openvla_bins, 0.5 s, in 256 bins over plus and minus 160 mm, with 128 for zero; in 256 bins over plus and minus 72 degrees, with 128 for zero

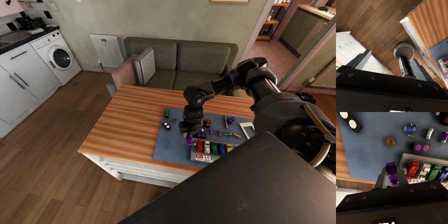R 114 134 715, 0 64 77, 97 -17 15, 25. L -577 52 184, 0 65 76, 88 -37 31, 110. Base. Head -29 50. Camera 742, 0 -65 -76

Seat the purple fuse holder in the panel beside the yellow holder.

217 137 114 128 138 140 0 128 128 128 128 128 128 255 128 128 128 128 128
